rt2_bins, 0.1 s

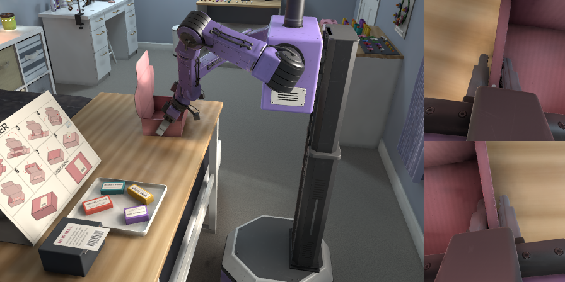R 543 -196 26, 54 -1 -84, 11 -99 9, 16. L 522 38 27, 54 16 -82, 10 -99 -13, 19. Base. Camera 89 1317 750, 15 -85 -50, -98 -18 1

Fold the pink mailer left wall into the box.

0 130 139 128 128 128 128 227 130 139 128 128 128 128 216 128 128 128
